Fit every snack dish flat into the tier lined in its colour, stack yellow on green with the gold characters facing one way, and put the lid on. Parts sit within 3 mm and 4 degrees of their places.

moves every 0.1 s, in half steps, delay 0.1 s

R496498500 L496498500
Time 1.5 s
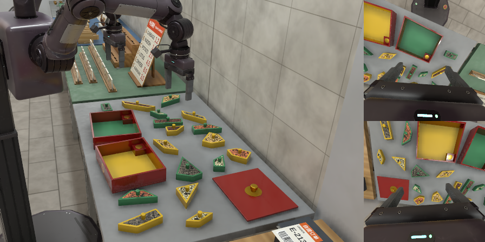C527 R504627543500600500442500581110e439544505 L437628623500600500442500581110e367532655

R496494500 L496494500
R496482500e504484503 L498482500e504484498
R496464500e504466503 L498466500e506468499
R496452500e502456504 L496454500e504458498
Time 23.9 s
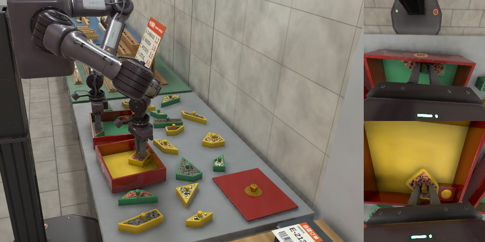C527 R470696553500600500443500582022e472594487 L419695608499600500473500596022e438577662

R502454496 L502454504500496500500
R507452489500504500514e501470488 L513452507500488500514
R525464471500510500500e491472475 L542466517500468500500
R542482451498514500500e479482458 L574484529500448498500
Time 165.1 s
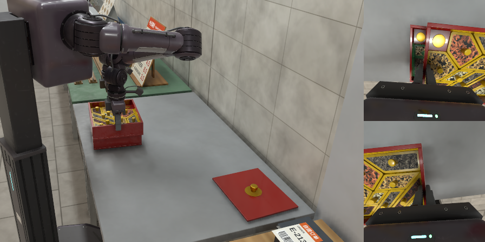C527 R447678571500600499528499404007e509582545 L430678629500600499529499404007e387573678

R484498536500500502500e485500530 L486500536
R489496525e490498519 L491498525
R493496513e493496511 L495498513500500500500
R496500502502500500500 L498500502
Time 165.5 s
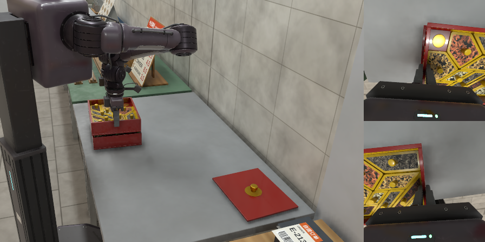C527 R443678580499600498528498404007e506583552 L427679637499600498528498404007e380573680

R500504500 L500504500
R502502504 L502502502
R505498505 L503498506
R502498504502500500500 L502496504502500500500
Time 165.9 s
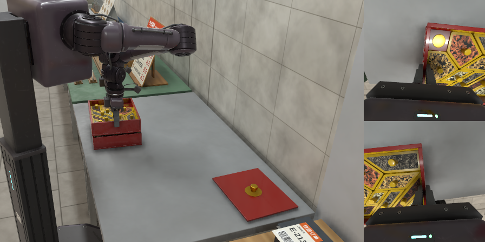C527 R444680581499600498528498404007e505583553 L427681638499600498528498404007e379573680

R500502500504500498500 L500496500504500498500
R498502496 L498498496
R495500495504500500500 L497496494502500500500
R498498496502500500500 L498498496
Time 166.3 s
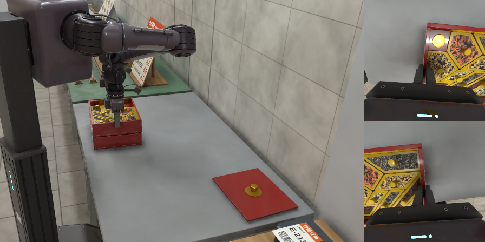C527 R444681581500600499528499404007e505584553 L428681639500600500528500404007e379573680

R500498496
L498498498
hold
hold
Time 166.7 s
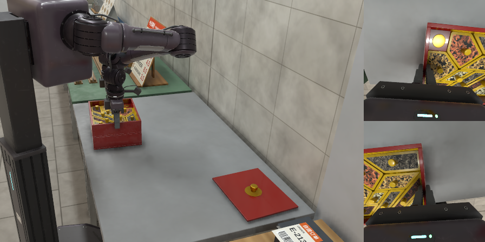C527 R444681581500600500528500404007e505584553 L427681639499600500528500404007e380574680

R500500498500500500512 L500500498500500500512
hold
hold
R500500498
hold
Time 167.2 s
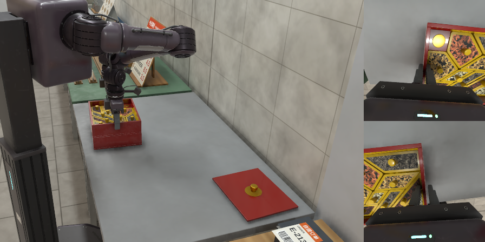C527 R444682581500600500528500404019e505584553 L427682639499600500528500404009e380574680

hold
R498488498 L498488496
R498470498e500474504 L498470496
R502454496e502448504 L498454498
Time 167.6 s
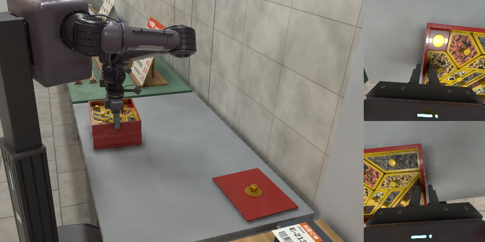C527 R444680581499600500527500404019e505584553 L427680639500600500528500404019e380573680

R505446489e505440495 L496446500
R519456474500498500527 L494456503500500500517
R542476449500494500500 L491478507
R566490428500492500500 L489492511
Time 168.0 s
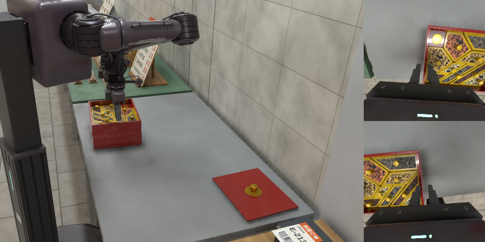C527 R447670577500600500529500404019e507573551 L426671640500600500528500404019e376568680

R580496412500490498500 L486496514
R576496412500490498500e513484341 L484496514
R560496428500492500500e496494351 L483496512
R547498442500494500500e480532353 L485498512
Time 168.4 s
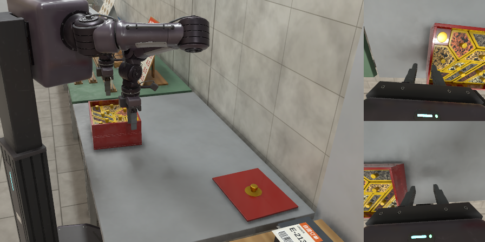C527 R463669560500600500536500407046e513569519 L424670643500600500528500404036e370568681

R551500441500494500500e459552342 L488498514
R564498428498492500500e435532341 L486498516
R573496417498492498500 L484496516
R578498412500492498500 L482498516
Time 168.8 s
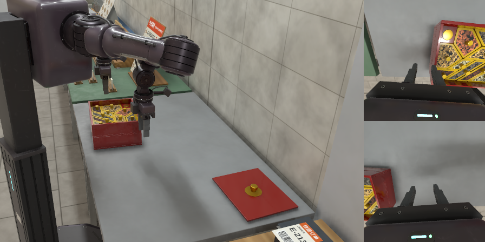C527 R476669545499600500541500409046e504577484 L421669646500600500528500404036e366568681

R582500408500490498500 L480500519
R583498405500488498500 L480500520
R583498405500488500500 L481500522
R582500408500490500500 L483500522
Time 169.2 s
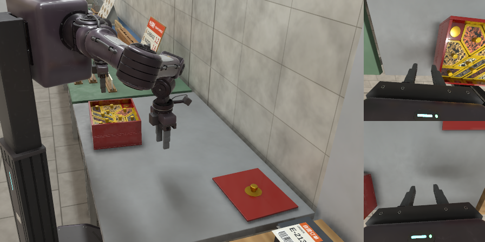C527 R495669525500600501547501412046e480576459 L417669650500600500528500404036e359568681

R584500407498490498500 L483500522
R586500407498488498500 L480500520
R584500407500490500500 L480500519
R584500407500490500500 L480500519
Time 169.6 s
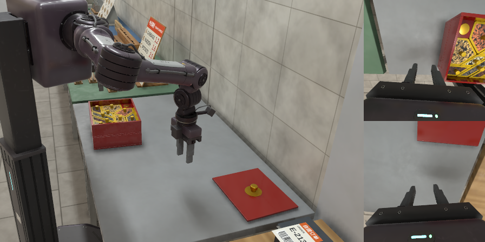C527 R514669504499600500554500416046e469575452 L413670655500600500528500404036e353568680

R582500408500490498500 L480500520
R582500408500490498500 L480502520
R580502410498490498500e530504513 L480502520
R573502421498490498500 L482502518
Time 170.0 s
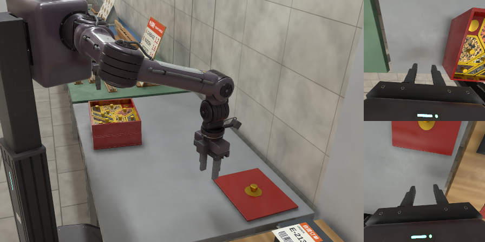C527 R532670483500600501560501420046e470573453 L409670659500600500528500404036e346569679

R562502432500492498500 L486502514
R541502453500494498500 L489502511
R521502473 L493502507
R507500491
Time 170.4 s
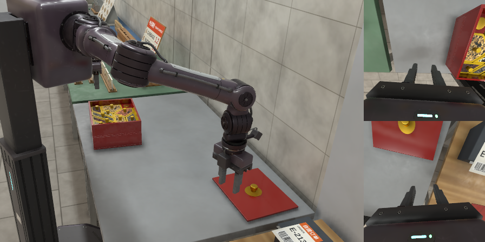C527 R545671470500600501565501424046e477574457 L407670662499600500528500404036e342570678

hold
L496500500
hold
hold
hold
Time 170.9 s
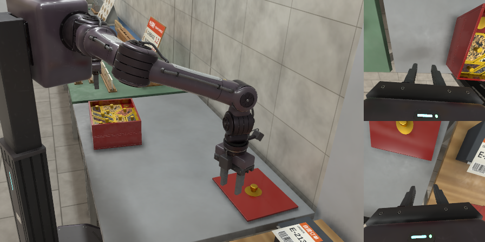C527 R545671469500600500565500424046e478574457 L407671662499600500528500404036e342570678

hold
R496498502 L496500502
hold
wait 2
B500499503
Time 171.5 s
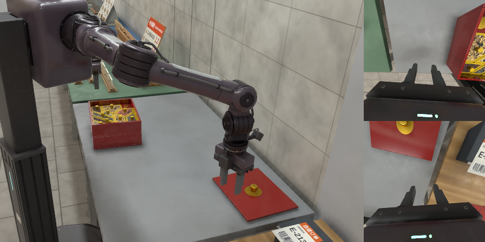C527 R545671470500600500565500424046e477574457 L407671663499600500528500404036e342570678

B499497515
B497494531
B496492546
B496489557
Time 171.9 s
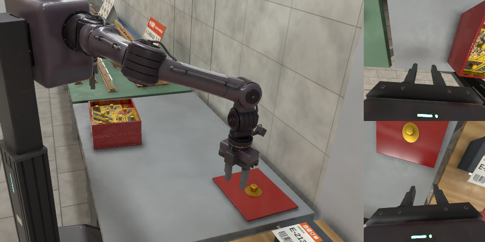C527 R551671478500600500569500428046e482574460 L400671662499600500534500406036e336570674

B495488564
B495488565
B496489561
B496490553
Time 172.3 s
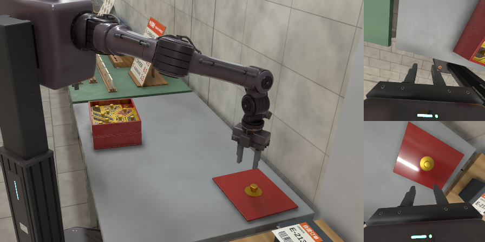C527 R564671506500600500582500443046e500574474 L381671657500600500552500414036e316570657

B497492541
B498495524
hold
hold
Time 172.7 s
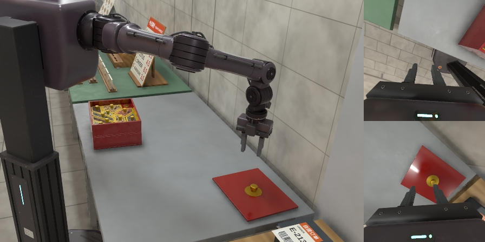C527 R569671522500600500588500452046e510574486 L371671652500600500560500420036e305570644

hold
hold
hold
hold
R505496491
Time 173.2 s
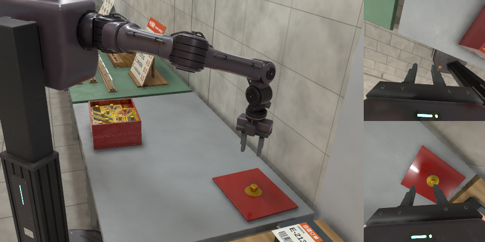C527 R569671521500600500588500452046e510574486 L371671653500600500560500420036e305570644

R512496484
R521496475
R527498471500498500500
R521498475
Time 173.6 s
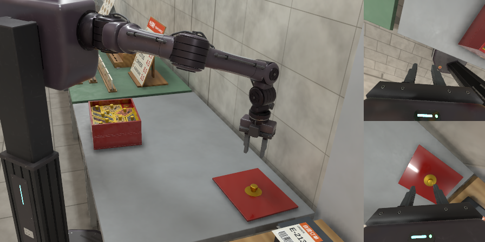C527 R572671518500600500588500452046e511574486 L371671653500600500560500420036e305570644

R512498484
R503498494
hold
hold
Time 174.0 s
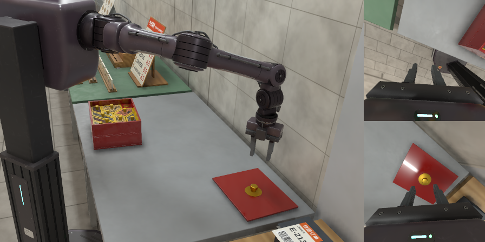C527 R576671515500600500588500452046e512574488 L371671653500600500560500420036e305570644

R495510493
R492526485
R487546479
R485564480500500500500
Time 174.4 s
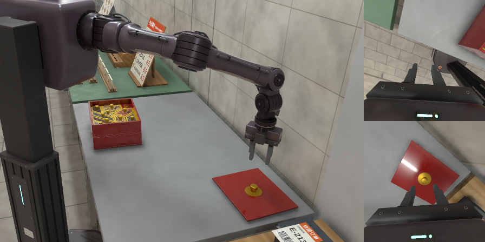C527 R575675513500600500588500452046e512574488 L371671653500600500560500420036e305570644

R488572483
R493574489
R495568495
R496558498
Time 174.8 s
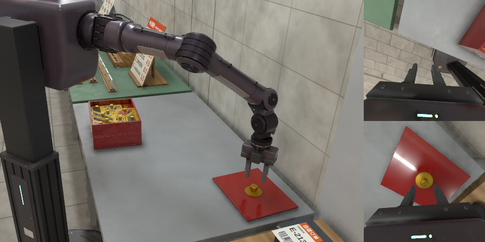C527 R573692509499600500588500452046e515576492 L371671653500600500560500420036e305570644

R496542498
R498530498
R498520498
R498512500
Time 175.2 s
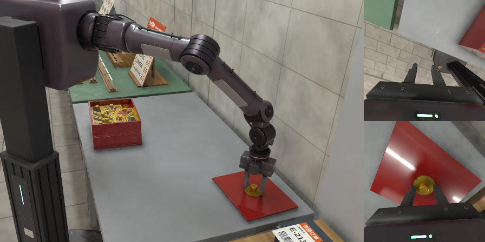C527 R573701509500600500588500452046e518579498 L371671653500600500560500420036e305570644

R498504500
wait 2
R498496498500500500460
R498498498500500500460
R498498500500500500460
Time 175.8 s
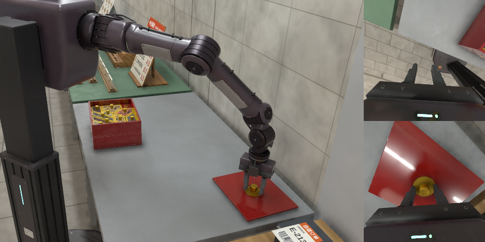C527 R573702509500600500588500452046e519579500 L371671653500600500560500420036e305570644

hold
hold
R498498498500500500462
hold
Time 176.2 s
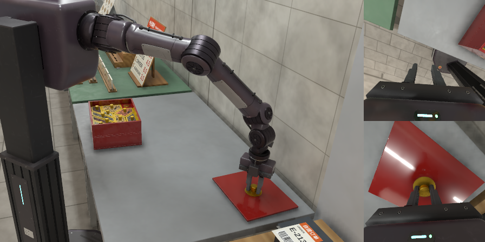C527 R573702509500600500588500452026e519579500 L371671653500600500560500420036e305570644

hold
R498494498
R498480498
R498462500
R498434500
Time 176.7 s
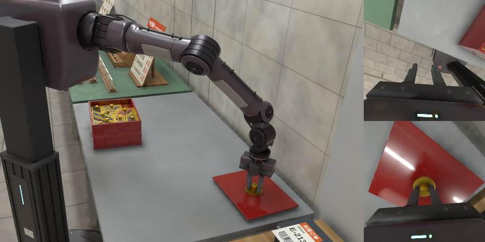C527 R573700509499600500588500452025e518579499 L371671653499600500560500420036e305570644

R496408500
R496394500
R496396500500500500500
R487412506e476494467
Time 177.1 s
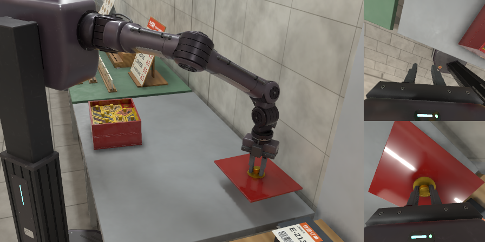C527 R573681509500600500588500452025e513574489 L371671653500600500560500420036e305570643

R474432515
R451458532
R429480545500502500500
R416490552
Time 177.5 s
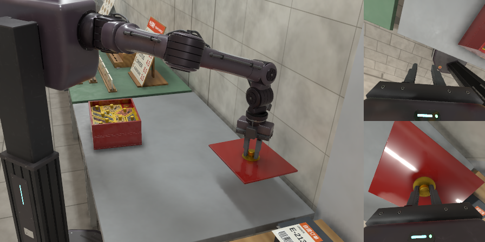C527 R565669514500600499588500452025e507572481 L371671653499600500560500420036e305570644

R410492555e477502475
R408494555e482504482
R408496555500502500500e489502489
R408496555e496504497
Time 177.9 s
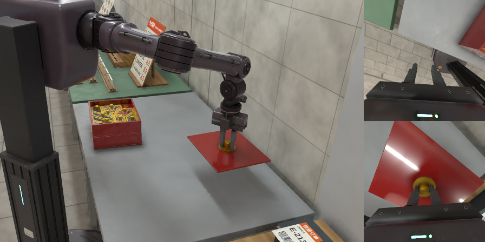C527 R546668527500600499587499451025e501572476 L371671653500600500560500420036e305570644

R408494557502502502500e500504500
R408494557e507504507
R408496555e516504516
R408496555500500500500e525508523
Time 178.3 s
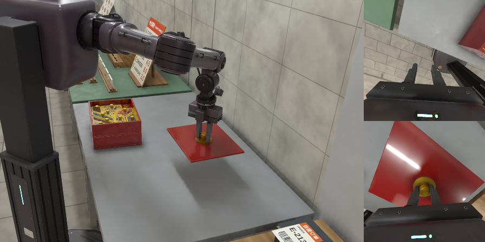C527 R526668540500600500586500450025e501572475 L371671653500600500560500420036e305570644

R408496555500502500500
R410496555
R408496555
R408496555
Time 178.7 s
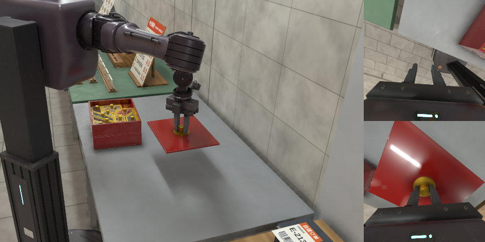C527 R506668552500600499586499449025e507573482 L371671653500600500560500420036e305570644

R408496555500502502500
R410498555
R410498557502502500500
R408498555e541518640
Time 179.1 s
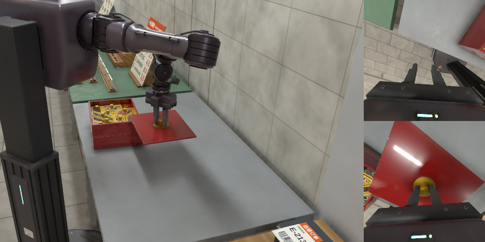C527 R486668565500600499585500448025e519577501 L371671653500600500560500420036e305570644

R408498555e527510658
R408496555e510496670
R408498555500502502500e486478673
R410498555e466460673
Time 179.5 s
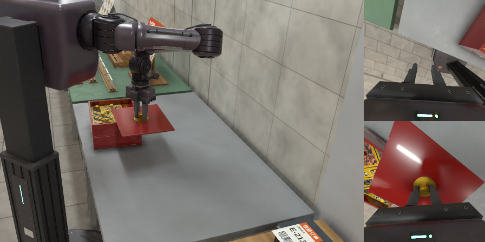C527 R466668578500600500585500447025e525579536 L371671653500600500560500420036e305570644

R410498555e447468659
R410498553500500500500e430476641
R409500551e422478622
R423502545500502500500e430494591
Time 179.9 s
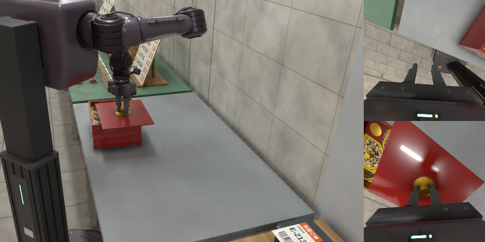C527 R447668591500600499584499446025e514572571 L371671653500600500560500420036e305570643

R436500538e447506561
R458500523502500502500e466506534
R477500511
hold
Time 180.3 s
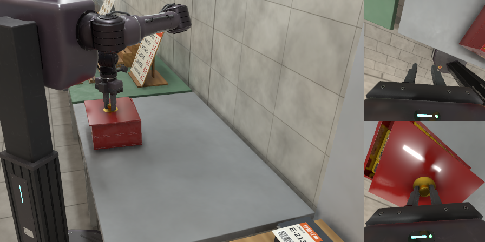C527 R434669598500600500584500445025e501572587 L370671653500600499560500420036e305571643

hold
hold
hold
hold
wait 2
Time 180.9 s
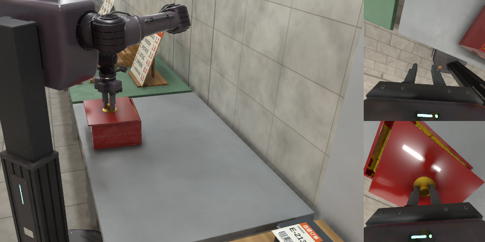C527 R434670598500600500584500445025e501572587 L370671653500600499560500420036e305571643

R503498496
hold
hold
hold
R501498508500502500500
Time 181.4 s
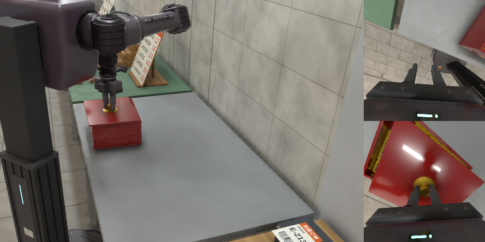C527 R434670598500600500584500445025e501572587 L370671653500600500560500420036e305571643

R502500520498504500500
R504502534498504502500
R505504542498504502500
R504502532
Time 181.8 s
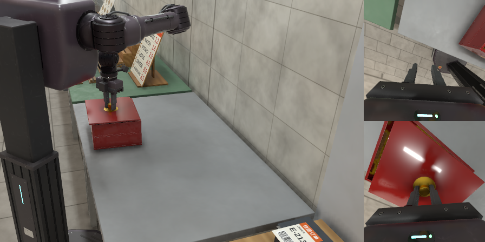C527 R434670603499600499583500444025e501573587 L370671653500600500560500420036e305571643

R502500518
R501504508
R500506500
R502504502500502500500
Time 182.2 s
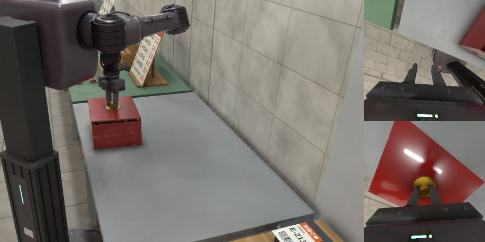C527 R435672608499600498582500443025e500574588 L370671653500600499560500420036e305571643

R507500505
R504500503502500500500
R502502500504500500500
R501500494504500498500
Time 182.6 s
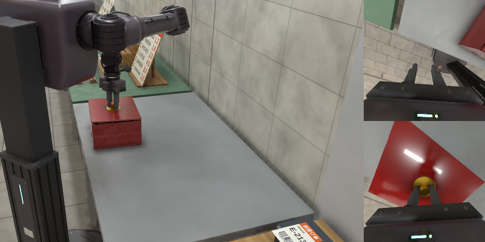C527 R436673610499600498582500442025e500574588 L370671653500600500560500420036e305571643

R499500492
hold
R500502498
hold
